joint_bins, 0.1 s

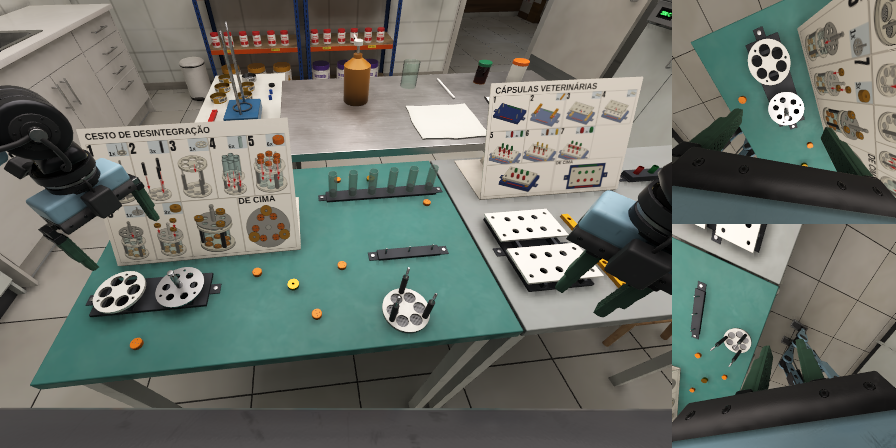R joints 112 75 -85 137 -78 98 -69, 302 -307 241, 0 0 -100, -74 -68 -1, 34. L joints 118 64 -107 105 -85 85 -76, 443 366 183, 0 -1 -100, 90 -44 1, 110. Torso joints 497. Base. Head 0 47. Camera 120 0 561, 68 0 -73, 0 -100 0

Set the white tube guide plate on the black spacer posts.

128 128 128 128 128 128 128 78 122 132 126 126 124 122 135 255 128 128 128 128 128 128
